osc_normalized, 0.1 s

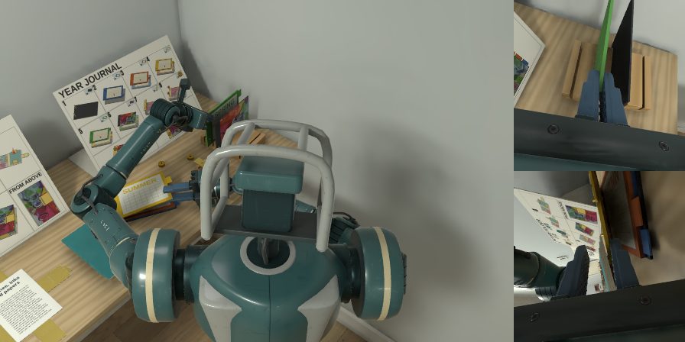R 443 256 51, -1 99 -16, 5 -16 -99, 25. L 674 159 139, 67 -46 -58, -57 -82 0, 4. Base. Camera -556 30 1071, 73 -1 -68, -1 -100 0

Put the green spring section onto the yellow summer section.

[0.000, 0.000, 0.000, 0.000, 0.000, 0.000, 0.12, -0.040, 0.032, 0.132, 0.000, 0.000, 0.000, 1.00, 0.000, 0.000, 0.000]
